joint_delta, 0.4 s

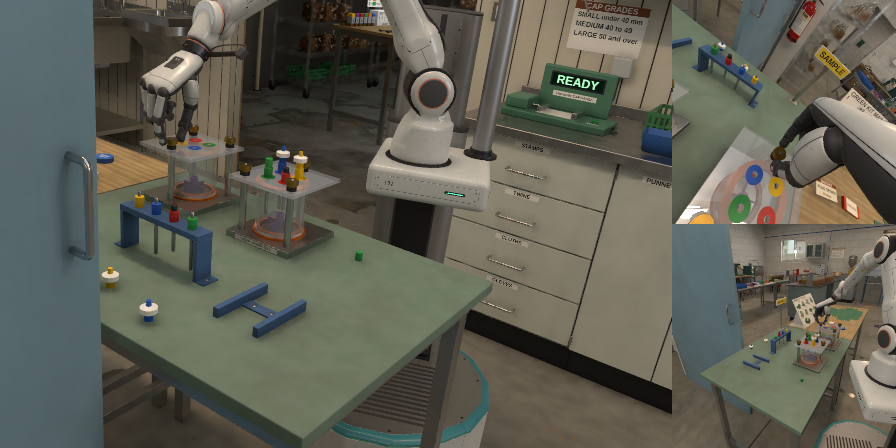R joints 76 23 102 35 45 -97, 315 -562 175, -1 -2 -100, 91 -42 0, 15, tips 22 41 177, 21 92 178, 10 64 99, -14 59 88, -31 58 80. Torso joints 540. Base. Camera 1745 92 611, -92 -16 -37, -21 97 11

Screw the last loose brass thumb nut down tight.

R500501499499500501487t478510499i520491499m500500499r500500500l500500499 B500500500
